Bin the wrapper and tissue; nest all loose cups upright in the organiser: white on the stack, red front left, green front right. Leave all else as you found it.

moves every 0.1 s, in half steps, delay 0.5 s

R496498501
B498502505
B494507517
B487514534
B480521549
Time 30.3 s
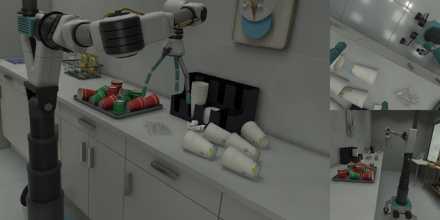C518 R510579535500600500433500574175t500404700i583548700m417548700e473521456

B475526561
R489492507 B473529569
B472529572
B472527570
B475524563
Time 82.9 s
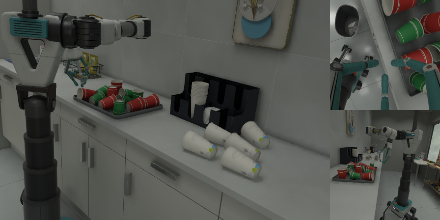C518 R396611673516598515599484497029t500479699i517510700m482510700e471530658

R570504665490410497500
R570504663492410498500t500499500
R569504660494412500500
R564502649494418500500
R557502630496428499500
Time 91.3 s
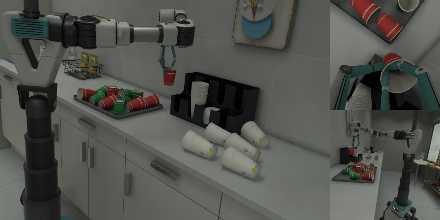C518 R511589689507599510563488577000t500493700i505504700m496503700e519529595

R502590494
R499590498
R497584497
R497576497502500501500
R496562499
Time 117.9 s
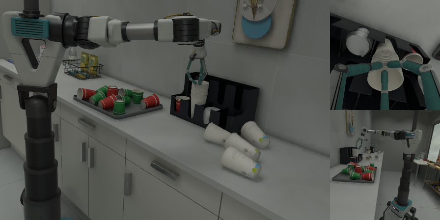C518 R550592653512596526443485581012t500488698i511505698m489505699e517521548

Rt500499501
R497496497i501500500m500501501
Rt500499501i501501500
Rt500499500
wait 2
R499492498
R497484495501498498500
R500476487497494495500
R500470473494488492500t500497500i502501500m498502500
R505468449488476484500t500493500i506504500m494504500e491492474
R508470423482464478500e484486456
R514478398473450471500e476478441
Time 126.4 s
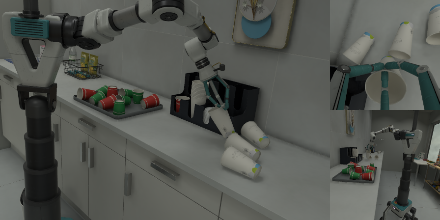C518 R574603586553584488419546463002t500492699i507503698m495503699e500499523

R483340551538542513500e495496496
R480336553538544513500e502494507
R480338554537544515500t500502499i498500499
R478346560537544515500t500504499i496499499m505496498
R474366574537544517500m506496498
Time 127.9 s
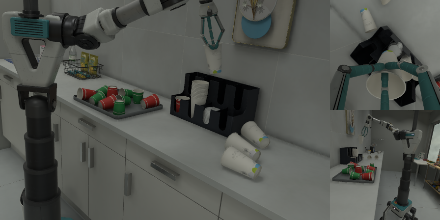C518 R559543628529595514419517557000t500493698i506503698m495503699e503491535

R487598521510514507500i498500500
R493594510505506504500
R495590503
R496588499
R497586497
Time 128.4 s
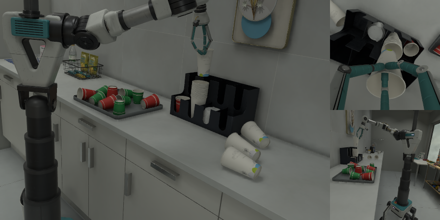C518 R551556652520596522438495578000t500493698i506503698m495503699e511496550

R497580497e510526503
R497574497e511528505
R496562499
R496548499
R496532499
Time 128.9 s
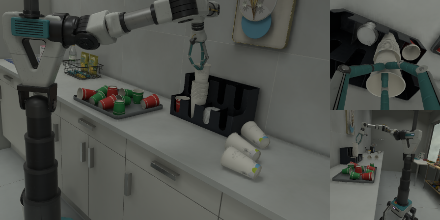C518 R550576654518595524442491581001t500493698i507503699m495503699e513501550

R497518497t500501499i498500499m504498498
R497508497t500501500i499500500m501499500
Rt500499500i501500500m499500500
R497500497t500499500i502501501m499501500
R497500497i501501501
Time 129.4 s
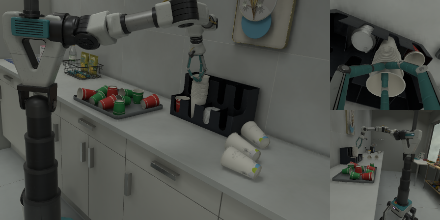C518 R550590654518595524442491581001t500493698i507503699m494503699e514505550

Rt500499500i502501501
R497498497t500496500i505503501m497502500
Rt500497500i507504501
hold
Ri506503501
hold
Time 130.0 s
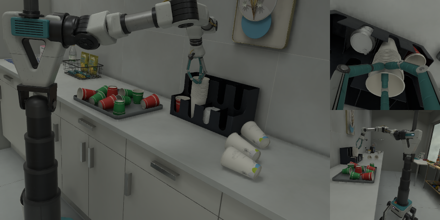C518 R550591654518595524442491581003t500492698i506503699m493504699e514505551

hold
R497500497t500498500i506503501m498501500
R495500496t500496501i507504501m496502500
R495500494t500492501i511506501m493504500
Ri510506502
R497500497i509506502
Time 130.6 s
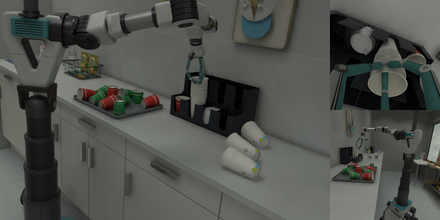C518 R550591653518595524442491581011t500489698i511506698m490506699e514505550

hold
Rt500499500i505503502
hold
Ri503501502
hold
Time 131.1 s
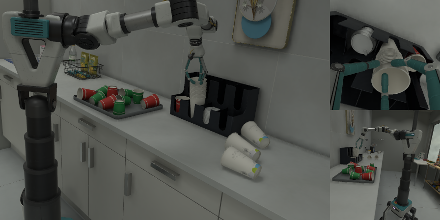C518 R550591653518595524442491581028t500481699i519511698m483509699e514505550

Rt500498500i505502502m497502500
R501500502498500501500i505502502
R507500504495500503500t500495500i508503502m496503500
R517500507492500506500
R522500511489496507500t500495500i509504501m496502500
R526500512486492511500
R523502513482488511500t500496500i509505501m496502500
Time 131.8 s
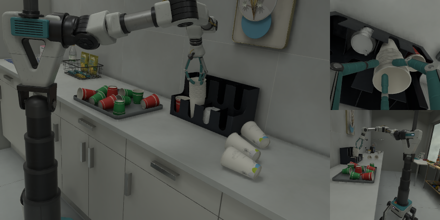C518 R550591652518595524442491581032t500478699i520512699m481511699e514505550

R521502515482484511500t500497500m497502500
R516502515480480511500t500495500i506503500m496503500
R512500514481476509500i498499499m497502500
R509500513483474509500t500495500i498500499m495503500
R505500512483472508500i498499499m497502500
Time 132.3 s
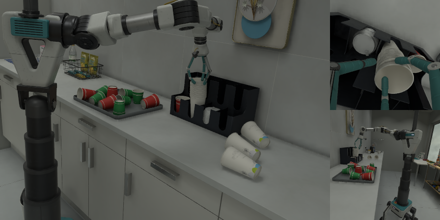C518 R553591654512598518440493580046t500472699i528516700m476514699e516508554

R503500511486474506500t500495500i502501500m495502500
R503500509489476503500t500497500i502501500
R502498509493478502500t500495500i504503500m496502500
R502496507498480499500t500497500m497502500
R501496504500484500500t500495500i504502500m496503500
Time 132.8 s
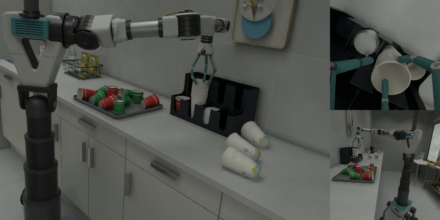C518 R556592656503600506429498570059t500465699i532518700m470518700e520518567

R502496501501490498500
R501498498500494500500t500495500i504502500m496503500
R499498496m497502500
R498498493t500496500i504503500m496502500
R498496491t500497500m496502500
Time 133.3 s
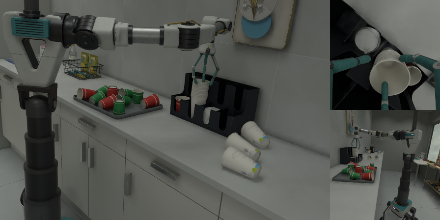C518 R557592658500600500418500557070t500459699i536521700m465520699e521529575

R497496491
hold
hold
hold
hold
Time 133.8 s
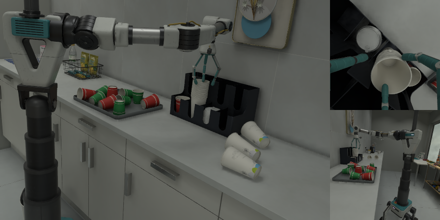C518 R558592658500600500416500554082t500452699i541524700m459524699e521530576

hold
R497496495
R498496493
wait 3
R497490497
R495482494
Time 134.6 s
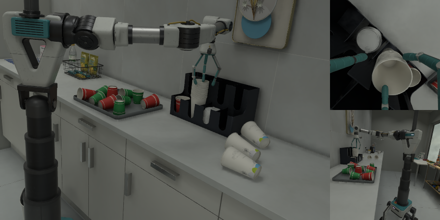C518 R558592657500600500416500554086t500451699i542525700m457525699e521528575

R493466489499498498500
R488450478497496497500t500503500i498499500m502499500
R480434456495492496500t500508500i493496500m507496500
R472422431492486493500t500512500i490494500m510494500
R468418399488480492500t500512500i490494500m510494500e484410422
R468424376486476490500t500512500i489494500m510494500e474406405
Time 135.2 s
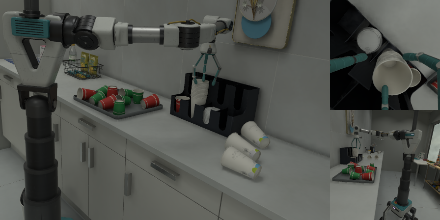C518 R558591657500600500416500554086t500451699i542525700m457525699e521528575

R482440357484472491500t500512500i489494500m510494500e466414396
R499458348482472490500t500512500i489494500m510494500e461426394
R520476341479472492500t500505500i495497500m509495500
R534490337479472492500t500503500i496497500m504497500
R542500337479472494500t500502499i497498499m502499499
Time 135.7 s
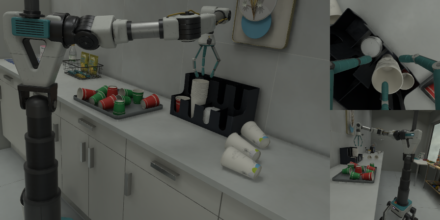C518 R555579647504600496413505548063t500463699i533519700m466519700e520517567

R545508340479472494500t500507499i492495498m506497498e457472420
R548526354477472493500t500501499i497498499m503499499e467488436
R551548371477472493500t500504499i494497498m506496498
R555582400476472495500t500497501i504502501m497501501
R557610419476474495500
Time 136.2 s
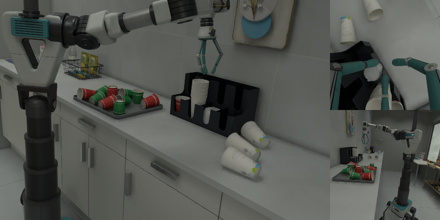C518 R556571617513598485406517529034t500477699i520512700m480511700e511501544

R561632437476474495500
R560642447476474495500m499501501e533544531
R555636454478476496500
R547620460480478496500
R536590469484484497500
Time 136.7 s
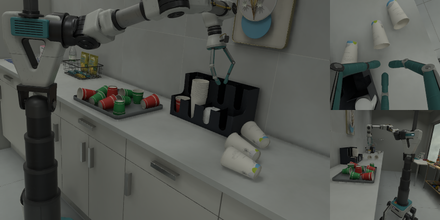C518 R567578587521594474403524506021t500482698i514508698m485508698e504497530

R523562478488488497500
R512534489
hold
hold
hold
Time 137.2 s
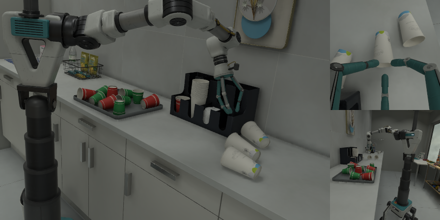C518 R580605574529589464404525486030t500479699i518510699m481511700e509503535

hold
hold
hold
R497496503
hold
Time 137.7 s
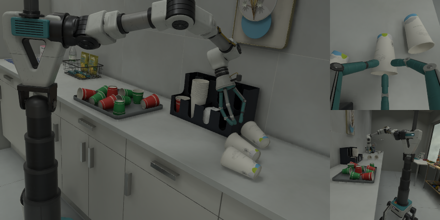C518 R584613571532586461406525479030t500479699i518510699m482511700e511506538

R497498503
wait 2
R498504499
R498514499
R501528498500502500500
R502540499
R503546497
R503548497e517534522
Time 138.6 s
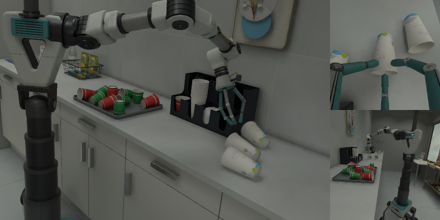C518 R584613572532586461406525479030t500479699i518510699m482511700e511506539

R502542492e515532519
R505532489e512528514
R505520489
R505510489
hold
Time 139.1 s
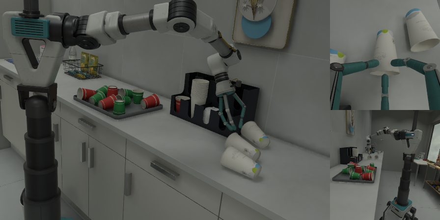C518 R584621571531586460405525480030t500479699i518510699m482511700e512508541

hold
hold
Rt500503500i498499500m503499500
Rt500505500i496498500m505497500
hold
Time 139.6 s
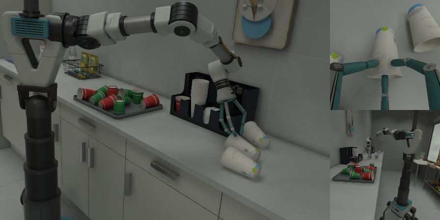C518 R586627569531586460405525480030t500479699i518510699m482511700e514511542

Rt500505500i496498500m504497500
Rt500505500i496498500m504497500
Rt500505500i496498500m505498500
Rt500505500i496498500m505498500
Rt500505500i496498500m505498500
Rt500501499i499499499m502499499
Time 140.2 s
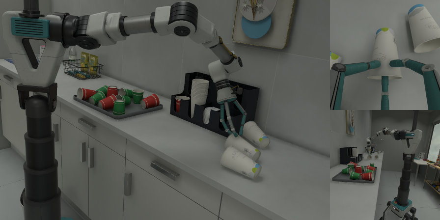C518 R586627569531586461405525480021t500483699i515509699m486508700e514511542

Rt500504498i494496498m507495497
R498498499t500504498i493496497
R501490496t500503499i495498498m505497497
R504482493
R508468486i498500500m506497498
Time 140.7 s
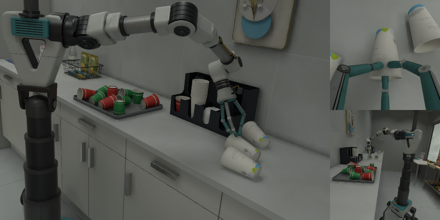C518 R586626569532586460405526480010t500490700i511506700m491506701e514511542

R513456479i497500499
R519448472
R522446469m503498498
R525448466
R525448466t500502500i499499500m502498499
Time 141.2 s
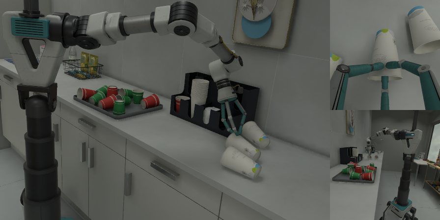C518 R587625568532586460405526480006t500491698i509504698m491505699e514511542

R519438470500502500500e492496485
R512430481e491492487
R505430489i498499500m503498500e493494489
R502442494
R499462498t500502499i498499500
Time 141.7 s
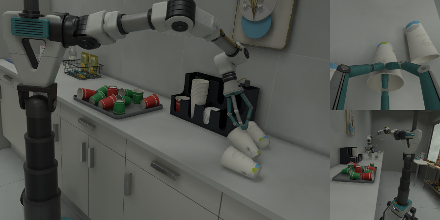C518 R592616563531586460405525480003t500492698i507503697m494504698e511507538

Rt500503499i498498499
hold
hold
Ri497500499m504498498
hold
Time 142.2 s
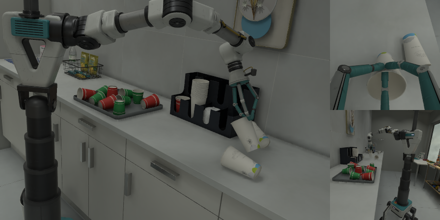C518 R594603559531586460405525481002t500493699i507503698m494503699e508504534

R494490505i497500500
R493478510504504499500
R488454519509508498500
R483424530518514497500i497499499
R475394543522520496500
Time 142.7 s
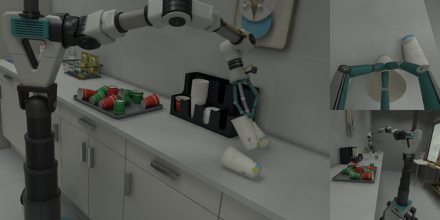C518 R594602559531586460405525481000t500494698i506503698m494503699e508503534

R469368554528526496500e484478485
R465352563532530497500e484478489
R466344565534532498500e487478494
R466342565534534498500e492476506
R465342567534534500500i497498498m504497498
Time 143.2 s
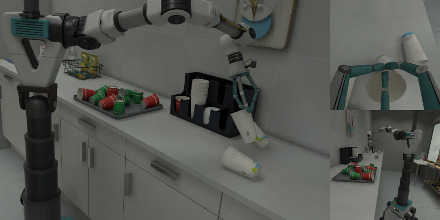C518 R593595562530588464405527487000t500494698i506503698m494504699e506501533

R462352572534534500500i498498499m503497499
R458368579533534501500
R452394592532534503500
R445424609532534505500i497500500
R439454628531534507500
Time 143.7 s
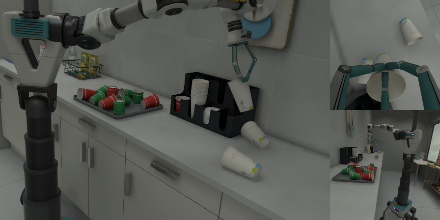C518 R586565576526594479405529514000t500494698i506503698m494504699e502494529

R432478638531534507500
R428490645531536509500i498499499e529514548
R424496649531536509500e531518549
R426500649530536511500
R427508647530534513500m504498498
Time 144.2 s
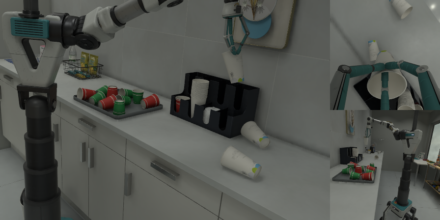C518 R577542595521598495412521543001t500494698i506503699m494503699e500488533

R432524636529534515500
R436544625529532515500
R446568603527530514500
R458586579523526513500
R469596554516518509500
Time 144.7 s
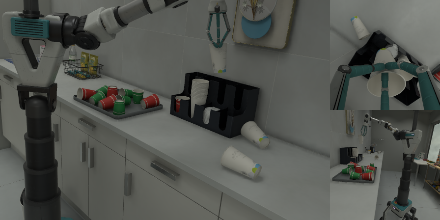C518 R563541626516598511425505566000t500494698i506503698m494503699e505489542

R480596532510512507500
R487594515
R493590504e514538496
R496588499
R497586497
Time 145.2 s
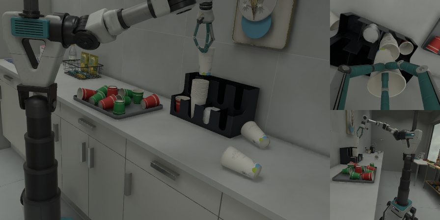C518 R552553650511596525442485580000t500494698i506503698m494503699e510494549

R496582499m503497499
R496576499
R496566499
R499554498
R497538497
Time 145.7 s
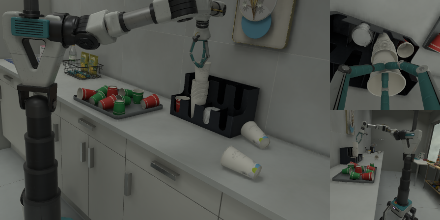C518 R550572653509596528445481581000t500494698i506503698m494503699e512500548

R496524499
R496512499t500501500i499500500m502499500
Rt500501500i500500501m500500501
R497500497t500499500i501501500m499500500
R495498494t500498500i502501500m499501499
